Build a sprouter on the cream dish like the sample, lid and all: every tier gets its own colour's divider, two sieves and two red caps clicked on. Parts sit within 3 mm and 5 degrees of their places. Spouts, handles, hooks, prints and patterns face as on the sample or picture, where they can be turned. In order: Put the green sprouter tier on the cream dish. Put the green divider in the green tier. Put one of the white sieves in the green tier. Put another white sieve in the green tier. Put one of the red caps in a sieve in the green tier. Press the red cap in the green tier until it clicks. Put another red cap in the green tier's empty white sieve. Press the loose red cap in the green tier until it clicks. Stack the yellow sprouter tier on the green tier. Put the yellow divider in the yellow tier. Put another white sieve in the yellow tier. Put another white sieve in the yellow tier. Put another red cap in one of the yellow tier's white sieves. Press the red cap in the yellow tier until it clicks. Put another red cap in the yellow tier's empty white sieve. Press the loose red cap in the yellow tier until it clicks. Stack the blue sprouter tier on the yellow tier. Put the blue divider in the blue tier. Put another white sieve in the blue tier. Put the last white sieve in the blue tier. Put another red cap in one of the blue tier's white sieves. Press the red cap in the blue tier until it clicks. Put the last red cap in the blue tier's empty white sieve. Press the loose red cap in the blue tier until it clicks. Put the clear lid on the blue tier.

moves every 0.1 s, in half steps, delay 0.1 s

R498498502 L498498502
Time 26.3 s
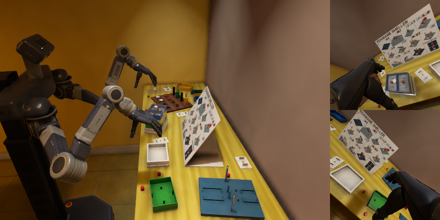C527 R474628451500600500598500522096t515488623i521606624m504606625r487607622l472604602e413625395 L466614561500600500402500478096t515512623i521394624m504394625r488393622l472396602e413629533

R501508496
R507522487500500498500
R514544474501502496500
R521566461501502494500 L496500501
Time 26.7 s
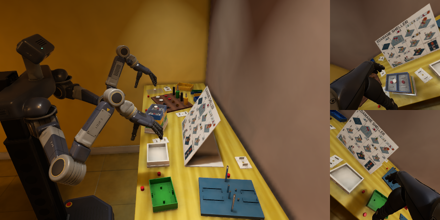C527 R476634448501600500598499521096t515488623i521606624m504606625r487607622l472604602e410630394 L466614561500600500402500478096t515512623i521394624m504394625r488393622l472396602e413629533

R526578455502502492500e457564491
R529582451500502492500e456562495
R529582453500502492500e459562501
R528584455502502492500e458560505
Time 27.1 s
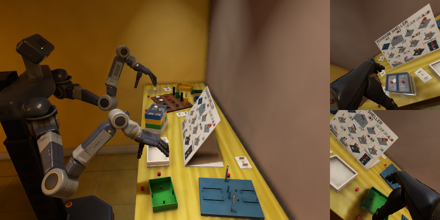C527 R484652437506600501598494520096t515488623i521606624m504606625r487607622l472604602e401644393 L466614561500600500402500478096t515512623i521394624m504394625r488393622l472396602e413629533

R526584455502502492500e461554508
R526584455500502492500e464552513
R520576463500502492500e472546516
R514566474e479536514
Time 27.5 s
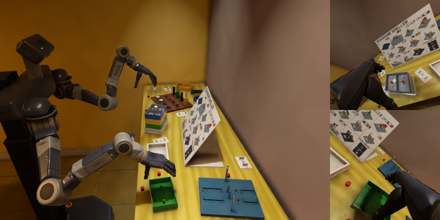C527 R490671428512599502598488518096t515488623i521606624m504606625r487607622l472604602e392655395 L466614561500600500402500478096t515512623i521394624m504394625r488393622l472396602e413629533

R507550485e485526511
R503532495500502498500e492516509
R500516500
hold
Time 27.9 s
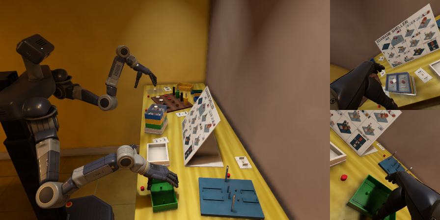C527 R492679425513599502598487517096t515488623i521606624m504606625r487607622l472604602e390659397 L466614561500600500402500478096t515512623i521394624m504394625r488393622l472396602e413629533

hold
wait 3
R495496503
hold
hold
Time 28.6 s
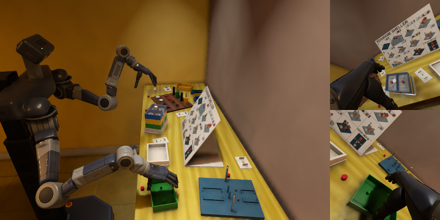C527 R491679426513599502598487517096t515488623i521606624m504606625r487607622l472604602e390659397 L466614561500600500402500478096t515512623i521394624m504394625r488393622l472396602e413629533

hold
Rt500499499i500502499
Rt500492497i500509496m500505498r500502499
Rt499485492i500518490m500514492r500509495l499505497
Rt500480487i500521486m500516489r500516490l499511492
Rt500483487i500517488m500515488r500517488l498518484
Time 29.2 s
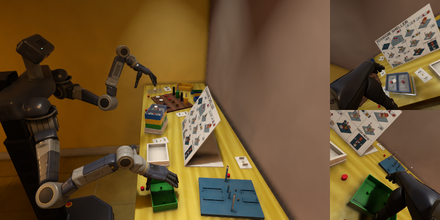C527 R491679426513599502598487517096t515478619i521615620m504615621r487612619l471607601e390659397 L466614561500600500402500478096t515512623i521394624m504394625r488393622l472396602e413629533

Rt499490491i500510490m500509492l499514487
Rt500494494i500505494m500508493r500507494
Rr500506495l499504495
Rt501501500i500499500m500501499r500502498l500501499
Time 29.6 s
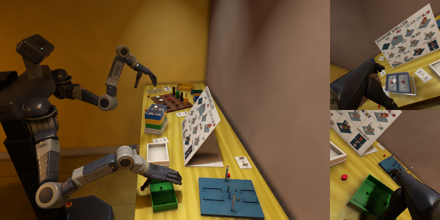C527 R491679426513599502598487517096t514464607i521629608m504628610r487627608l470623587e390659397 L466614561500600500402500478096t515512623i521394624m504394625r488393622l472396602e413629533

R498504502t500509507i500488509m500490509r500490508l502495505
R498514502t500512510i500488510m500489510r500488510
R498526502t500511508i500489508m500490508r500493506
R498534502t500507505r500496503l501497503
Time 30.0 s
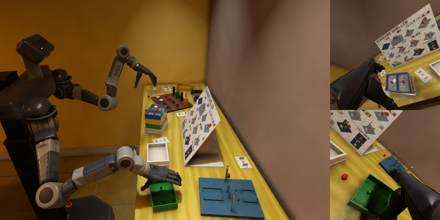C527 R491681426513599503598487517096t515473614i521619616m504620617r487620614l471618591e389661398 L466614561500600500402500478096t515512623i521394624m504394625r488393622l472396602e413629533

R500530500t500498499i500499500m500499500l500496504
R498522500t500494496i500499501m500498501r500497501l500498502
R498514502t500501500i500491506m500490506r500490506l500492507
R498508502t500509505i500490507m500488507r500488506l500489508
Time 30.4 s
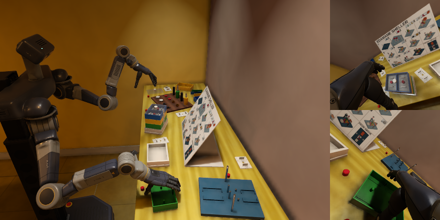C527 R491688426513599503598487517096t515472614i521616618m504617619r487617616l472615594e387664399 L466614561500600500402500478096t515512623i521394624m504394625r488393622l472396602e413629533

R498504502498498500500i500488506m500488505r500489505l500489508
Rt500510506m500495502r500495502l500493505
Rt500508504i500498500m500496500r500497500
Rt500502501i500498501m500499500r500495500l501496502
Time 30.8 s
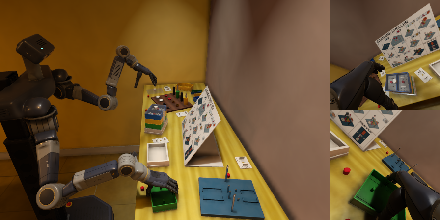C527 R492688426514599502597486518096t514481620i521607624m504605625r487605622l472604603e387664399 L466614561500600500402500478096t515512623i521394624m504394625r488393622l472396602e413629533

Rt501503500i500495502m500497501r500495500
Rt501507501i500491503m500496501r500498501l500498501
Rt501509502i500490503r500497501
Rt500508502i500489503m500494500
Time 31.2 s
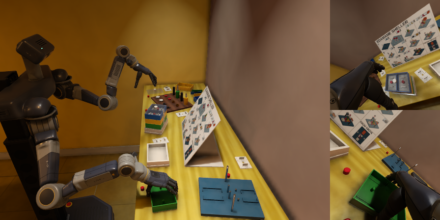C527 R492688426513599502597486518096t515485621i521605624m504602626r487602622l473598606e387664399 L466614561500600500402500478096t515512623i521394624m504394625r488393622l472396602e413629533

Rt500509502r500498500l499500500
hold
Rr500497500
Ri499489503
hold
R497490505
R497474514500502500500t499507501r500496501
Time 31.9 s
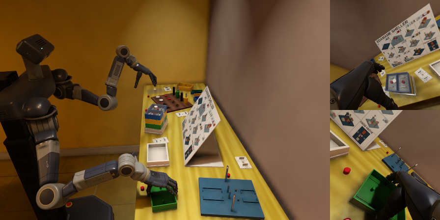C527 R491689425513599502597487518096t515486621i521605624m504602625r487602621l472596607e387664399 L466614561500600500402500478096t515512623i521394624m504394625r488393622l472396602e413629533

R498458538
R495450569500504500500e533482501
R493450590500504500500e544482505
R493454599500504500500e552484515 L497500503
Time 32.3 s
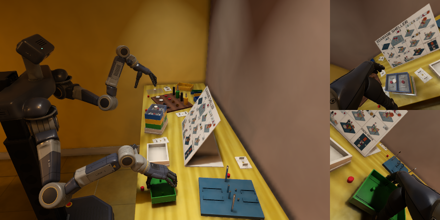C527 R491680436513599502598487516096t516486621i520605624m504602625r487602622l472596607e394661400 L466614561500600500402500478096t515512623i521394624m504394625r488393622l472396602e413629533

R494460603500504500500t497507501i500489503e557486522
R494462601500504500500e562482528
R492464601500504500500e565480532
R492466603500506498500e567478539
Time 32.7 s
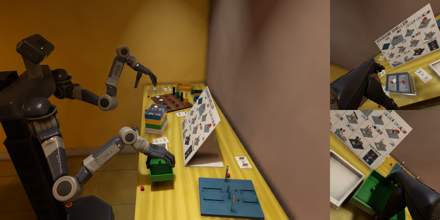C527 R490672458513599501598487513096t515486621i521605624m504602625r487602622l472596607e407657406 L466614561500600500402500478096t515512623i521394624m504394625r488393622l472396602e413629533

R494474605e565480549
R494486605500504500500e561482556
R493506589500504500500e544492551
R495528562t497507501i500490503r501497501
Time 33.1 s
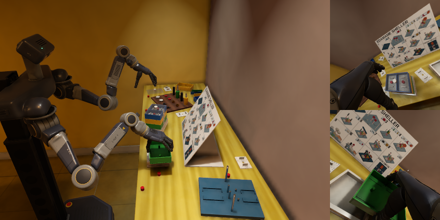C527 R488668481513599501599487509096t515486621i521605625m504601625r487602622l472596607e419654417 L466614561500600500402500478096t515512623i521394624m504394625r488393622l472396602e413629533

R497536534500502500500
R497530514
R495518503
hold
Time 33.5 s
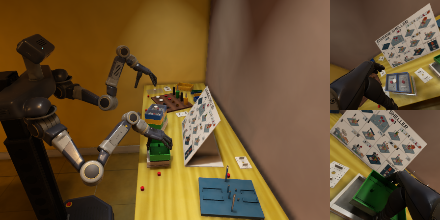C527 R488675487513599501599487508096t514486621i521605625m504601625r488602622l472596607e419656420 L466614561500600500402500478096t515512623i521394624m504394625r488393622l472396602e413629533

R498498500
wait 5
Rt499507502
hold
hold
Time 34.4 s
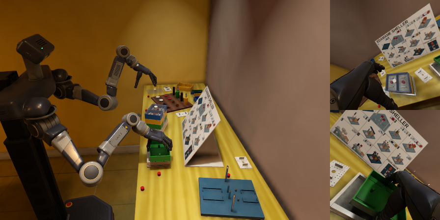C527 R488675487513599501599487508096t514485621i521604625m504601626r488601622l472596607e419657420 L466614561500600500402500478096t515512623i521394624m504394625r488393622l472396602e413629533

R494500511502500498500
R487500522
R483502531504500499500
R485506533t500507501r500498500
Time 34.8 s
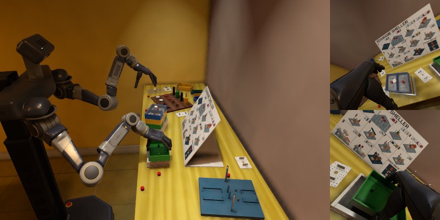C527 R487676490514599502599486508096t514485621i521604625m504601626r488601622l472596607e419658422 L466614561500600500402500478096t515512623i521394624m504394625r488393622l472396602e413629533

R489510524502500500500
R494514511
R495514503e497504497
R498510502e497500495
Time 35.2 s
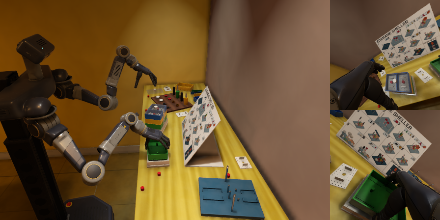C527 R485679494513599504599486508096t515485621i521604625m504601626r488601622l472596607e418660423 L466614561500600500402500478096t515512623i521394624m504394625r488393622l472396602e413629533

R498504502e498500498
hold
hold
R498502500t500503500i500496501m500497500l500501500
Rt501500500i500501500m500499500r500499500l500501500
